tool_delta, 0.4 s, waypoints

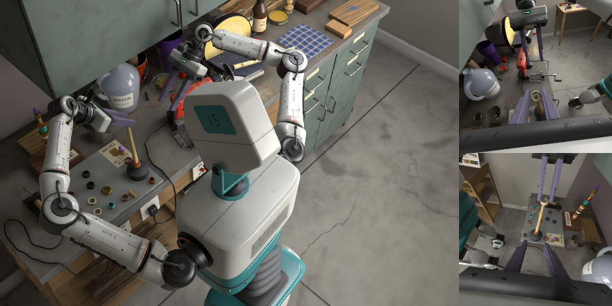R -178 1179 1160, -46 74 -48, -73 0 69, 44. L -296 1149 1054, 49 71 51, 72 0 -70, 27. Base. Camera 1436, 2 78 63, 100 -2 0

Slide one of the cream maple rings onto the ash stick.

R500500500 L409502591500500500473 B500500500
